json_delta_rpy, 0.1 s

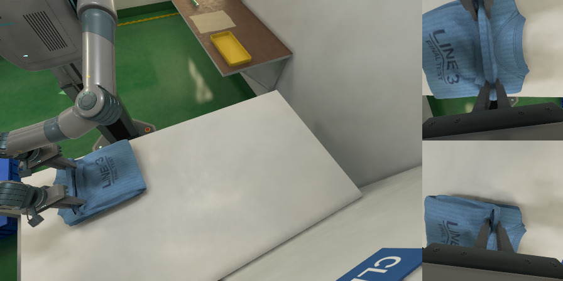R 586 -151 90, 0 20 -98, 0 -98 -20, 19. L 409 -151 91, 0 20 -98, 0 -98 -20, 16. Base. Camera 952 232 921, -42 26 -87, 45 89 5

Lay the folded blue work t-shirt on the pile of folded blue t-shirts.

{"right": {"position": {"x": 0.1, "y": -3.6, "z": 0.3}, "rotation": {"roll": -0.9, "pitch": 0.0, "yaw": 0.0}, "grip": 0.24}, "left": {"position": {"x": 0.0, "y": -3.2, "z": 1.3}, "rotation": {"roll": -1.4, "pitch": 0.0, "yaw": 0.0}, "grip": 0.25}}
